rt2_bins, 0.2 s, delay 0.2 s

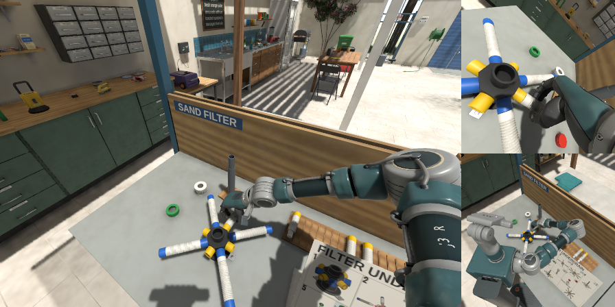R 532 -79 74, 1 -1 -100, 64 77 0, 30, tips 15 25 124, 24 69 125, 7 69 126, -10 42 58, -22 41 52. Base. Camera 140 -16 683, 78 -11 -61, -14 -99 0

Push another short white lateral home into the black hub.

0 123 96 144 128 128 129 175 128 128 128 128 128 128 128 128 128 128 128 130 128 128 128 128 128 128
